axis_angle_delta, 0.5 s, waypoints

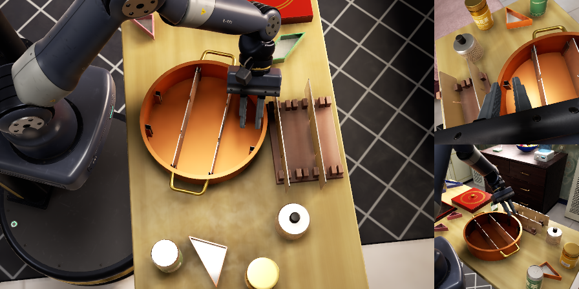R 494 120 899, 11 -68 -72, -99 -17 0, 22. Base. Camera 533 -312 2042, -8 30 -95, 97 24 0

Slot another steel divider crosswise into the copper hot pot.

position: 7.6 0.4 1.0; rotation: 0.09 0.01 1.00 10.0
base: 0.0 0.0 0.0
